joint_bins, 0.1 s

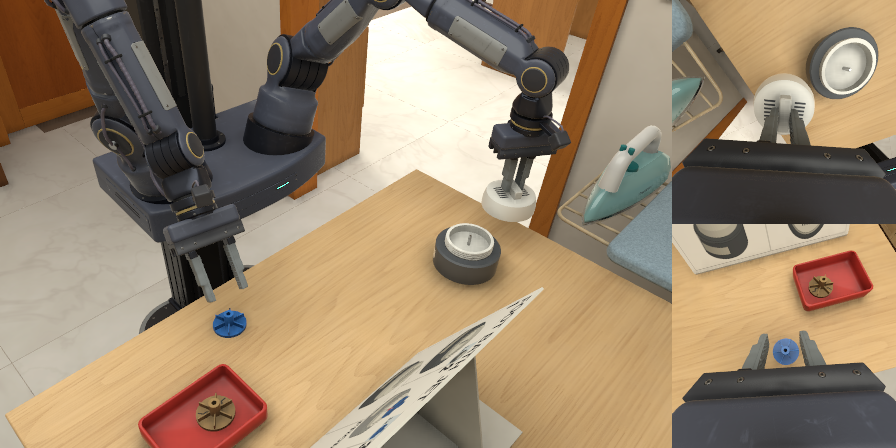R joints -30 15 -37 136 41 -15 135, 438 -258 933, 64 -10 -77, -15 -99 0, 44. L joints -14 47 -34 62 4 73 138, 596 283 971, 0 0 -100, -51 -86 0, 15. Torso joints 499. Base. Camera 1019 -581 1591, -56 54 -63, 68 74 3

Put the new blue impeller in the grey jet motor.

132 129 132 129 123 126 133 102 128 128 128 128 128 128 128 0 128 128 128 128
